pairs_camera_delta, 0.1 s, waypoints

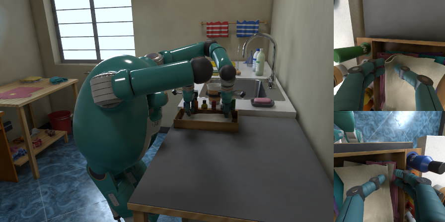R 119 2 1357, 11 76 64, 22 -64 73, 18, tips 0 -18 146, 12 17 146, -12 17 146. L 297 9 1303, 13 76 64, -22 65 -73, 19, tips 0 18 145, 12 -17 147, -12 -17 146. Base. Camera 524, -4 -94 -35

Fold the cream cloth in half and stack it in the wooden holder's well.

R: position x=-1 y=-28 z=-10 rotation rx=-5.6 ry=-0.2 rz=+1.2 grip=+1 thumb thumb_x=+0 thumb_y=+0 thumb_z=+0 index index_x=+0 index_y=+1 index_z=+0 middle middle_x=+0 middle_y=+1 middle_z=+0 | L: position x=-1 y=-28 z=-10 rotation rx=-5.6 ry=-0.3 rz=+1.4 grip=+1 thumb thumb_x=+0 thumb_y=+0 thumb_z=+0 index index_x=+0 index_y=+0 index_z=+0 middle middle_x=+0 middle_y=+0 middle_z=+0 | base forward=+0 left=+0 turn_left=+0.0
